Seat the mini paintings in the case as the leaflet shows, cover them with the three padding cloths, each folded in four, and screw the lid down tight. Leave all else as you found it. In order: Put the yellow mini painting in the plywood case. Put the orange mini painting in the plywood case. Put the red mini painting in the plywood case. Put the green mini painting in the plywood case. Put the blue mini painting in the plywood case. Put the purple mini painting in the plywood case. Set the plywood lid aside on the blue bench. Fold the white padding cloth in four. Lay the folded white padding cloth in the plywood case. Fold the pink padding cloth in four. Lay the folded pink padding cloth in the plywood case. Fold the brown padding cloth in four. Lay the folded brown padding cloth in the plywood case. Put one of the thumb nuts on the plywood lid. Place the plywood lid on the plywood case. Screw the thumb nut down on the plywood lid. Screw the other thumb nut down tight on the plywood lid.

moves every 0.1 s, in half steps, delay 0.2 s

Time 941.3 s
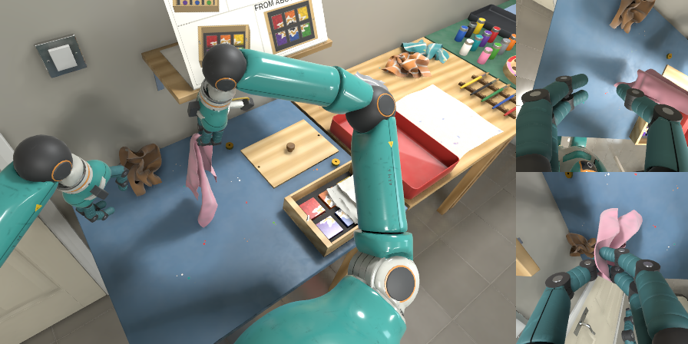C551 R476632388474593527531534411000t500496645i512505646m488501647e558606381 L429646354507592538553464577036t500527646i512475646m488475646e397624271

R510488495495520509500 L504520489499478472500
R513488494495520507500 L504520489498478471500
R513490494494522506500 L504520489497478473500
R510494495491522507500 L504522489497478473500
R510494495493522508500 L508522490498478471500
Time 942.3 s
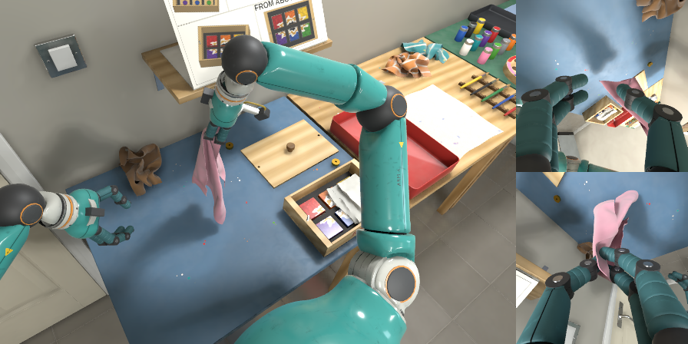C551 R482627385471592525488523403000t500497645i512505646m488501647e563606381 L433658349536582544493455589036t500527646i512475646m488474646e391633256

R515498495491528507500 L521526501490482469500
R515496495490528509500 L523528502490484469500
R515496493488528509500 L526528503489484471500
R516498491488530509500 L528528506489484471500
R515498493488530509500 L530528506489486471500
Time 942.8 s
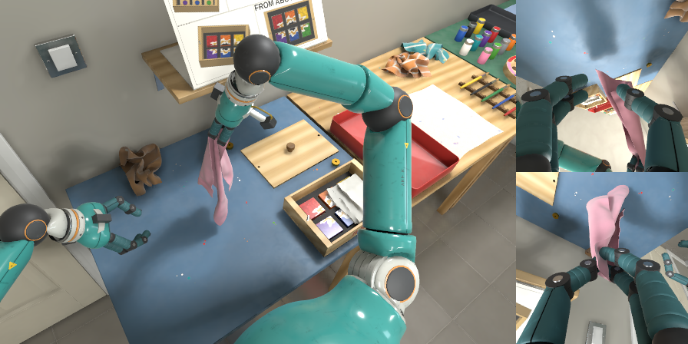C551 R486626383469592525461512408000t500497645i512505646m488501647e567607382 L439665349551573545466469589036t500527646i512474646m488474646e390638252

R513498494490528509500 L528528506489486473500
R513498494491526507500e509506505 L526526505488488474500
R511498493491524507500e504510508 L524520504491490478500
R508500496492518505500e508506503 L519518505493494483500
R507500498494514504500 L516516504492496487500
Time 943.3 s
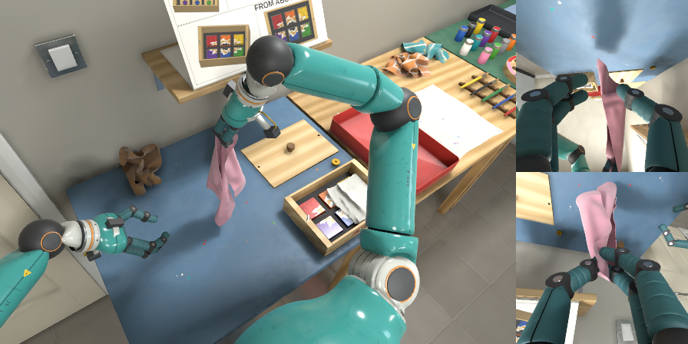C551 R490625381469592524438499422000t500497645i512505646m488501647e571608382 L447672351563563546448490585036t500527646i512474646m488474646e389642253

R505500498497510503500 L509508503495496492500
hold
hold
hold
hold
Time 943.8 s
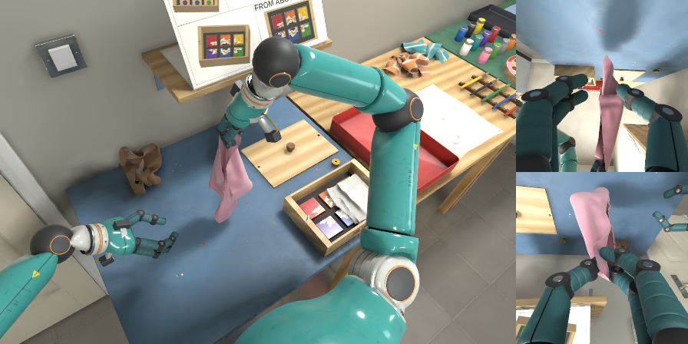C551 R492625380468592523429493430000t500497645i512505646m488501647e572608382 L451675352567558546444500583036t500527646i512474646m488474646e388644254

hold
hold
hold
hold
hold
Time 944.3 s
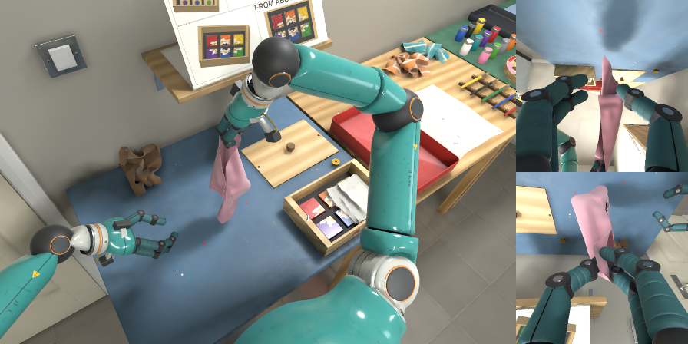C551 R492625380468592523429493430000t500497645i512505646m488501647e572608382 L451675352567558546444500583036t500527646i512474646m488474646e388644254

hold
R500500500494500504500
R503500499487498508500
R504498499481496512500
R503498499480496514500
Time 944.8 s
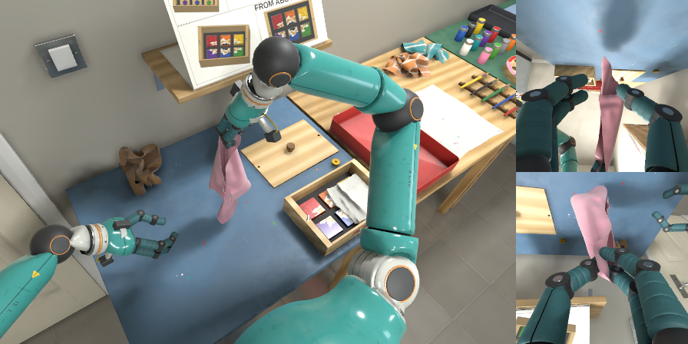C551 R492625380467592521430491430000t500497645i512505646m488501647e573609382 L451675352567558546444500583036t500527646i512474646m488474646e388644254

R503500499477494515500
R503502499474494518500
R502502501474494518500
R503502499475494516500
R501500498477494517500
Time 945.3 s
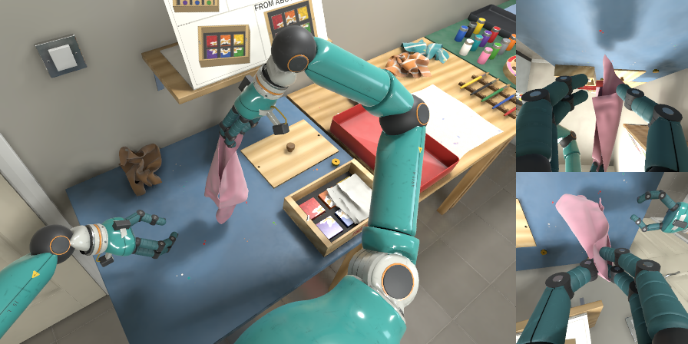C551 R492625379454589501436467431000t500497645i512505646m488501647e579615385 L451675352567558546444500583036t500527646i512474646m488474646e388644254

R501502498479496516500e529520502
R503502499480496514500 Le501494498
R503500499483496513500
R501500498486496510500 L500500500
R501500498489496507500
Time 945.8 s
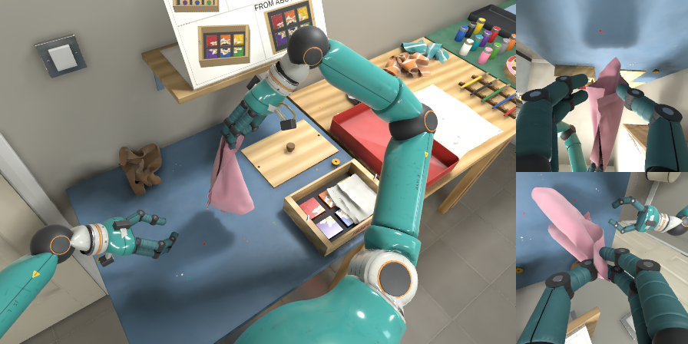C551 R492625378441579481446444437000t500497645i512505646m488501647e587621387 L451675352567558546444500583036t500527646i512474646m488474646e388643254

R500500500494498504500
hold
hold
hold
hold
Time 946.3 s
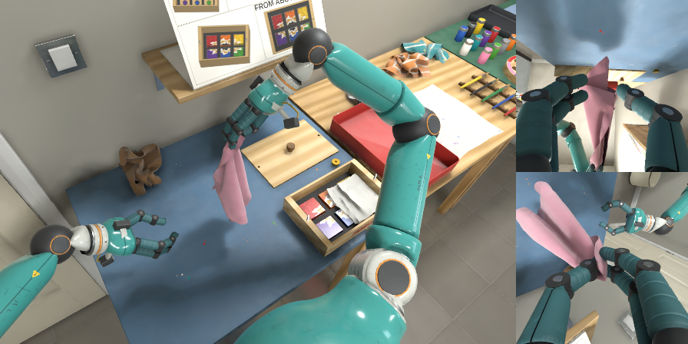C551 R492625378437573473451436441000t500497645i512505646m488501647e589624387 L451675352567558546444500583036t500527646i512474646m488474646e388643254

hold
hold
hold
hold
hold
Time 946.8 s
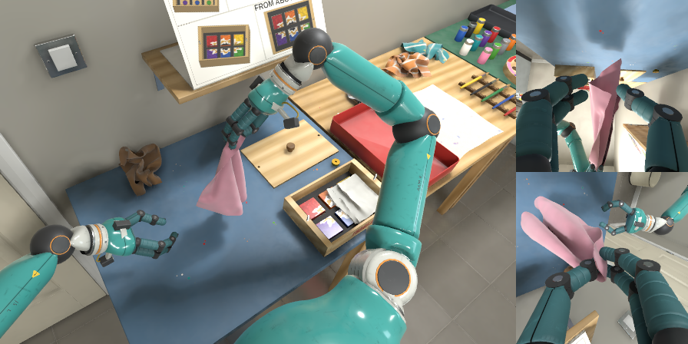C551 R492625378437573473451436441000t500497645i512505646m488501647e589624387 L451675352567558546444500583036t500527646i512474646m488474646e388643254

hold
hold
hold
hold
hold
